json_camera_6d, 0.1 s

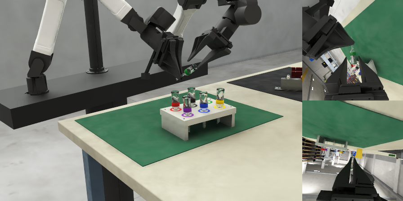R 87 -75 1138, 59 61 -54, 75 -16 64, 6. L 132 -116 1109, -60 79 -13, 75 61 24, 34. Camera 359, -5 -95 -30
{"right": {"position": [0.087, -0.075, 1.138], "rotation": [-0.303, 0.780, 0.548, 0.751, -0.159, 0.641], "gripper": 0.006}, "left": {"position": [0.132, -0.116, 1.109], "rotation": [-0.272, -0.045, 0.961, 0.753, 0.612, 0.241], "gripper": 0.034}}

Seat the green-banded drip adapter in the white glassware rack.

{"right": {"position": [0.088, -0.076, 1.138], "rotation": [-0.300, 0.783, 0.545, 0.748, -0.162, 0.644], "gripper": 0.002}, "left": {"position": [0.132, -0.116, 1.109], "rotation": [-0.272, -0.045, 0.961, 0.753, 0.612, 0.241], "gripper": 0.034}}
